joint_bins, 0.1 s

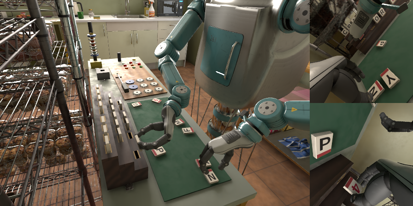R joints 49 -3 -94 74 -38 -43 10, 492 175 110, 97 2 -24, -4 100 -6, 28, tips 15 23 125, 21 66 126, 4 67 126. L joints 2 76 -57 135 -18 -55 84, 302 297 56, 13 7 -99, -98 14 -12, 39, tips 15 -20 124, 21 -74 125, 4 -73 125. Torso joints 353. Base. Camera 597 563 501, -30 -79 -53, -94 33 3

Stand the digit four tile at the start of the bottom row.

125 125 130 120 113 129 142 36 128 128 128 128 128 128 128 128 128 130 128 129 126 139 131 128 103 128 128 128 128 128 128 128 128 128 128 128 128 128
